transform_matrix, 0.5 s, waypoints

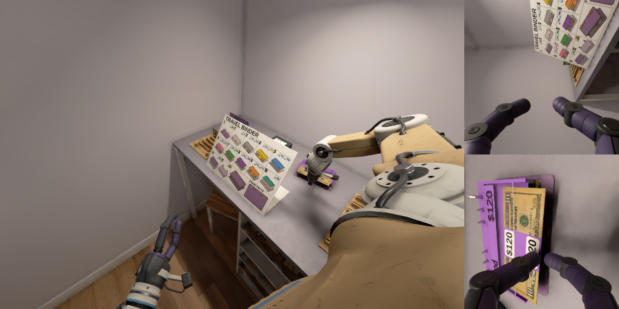R 270 -730 50, 13 -53 -84, -20 81 -55, 3, tips 0 -10 146, 0 10 147. L 368 -105 229, 66 -75 0, 0 0 -100, 24, tips 0 20 146, 0 -20 146. Base. Head -40 39. Camera 79 -59 668, 59 -50 -63, -65 -76 0
right matrix: -0.971 -0.200 0.130 0.270 -0.238 0.813 -0.531 -0.730 0.000 -0.546 -0.838 0.050; gripper: 0.003; thumb: 0.000 -0.010 0.146; index: 0.000 0.010 0.147
left matrix: -0.753 0.000 0.658 0.368 -0.658 0.001 -0.753 -0.105 -0.001 -1.000 0.000 0.229; gripper: 0.024; thumb: 0.000 0.020 0.146; index: 0.000 -0.020 0.146
base: 0.000 0.000 0.000
head: -0.701 0.681

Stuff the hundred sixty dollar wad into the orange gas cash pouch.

right matrix: -0.971 -0.202 0.127 0.274 -0.238 0.818 -0.524 -0.747 0.002 -0.539 -0.842 0.048; gripper: 0.000; thumb: 0.000 0.017 0.133; index: 0.000 -0.026 0.125
left matrix: -0.753 0.000 0.658 0.368 -0.658 0.000 -0.753 -0.106 0.000 -1.000 0.000 0.229; thumb: 0.000 0.021 0.146
head: -0.699 0.681
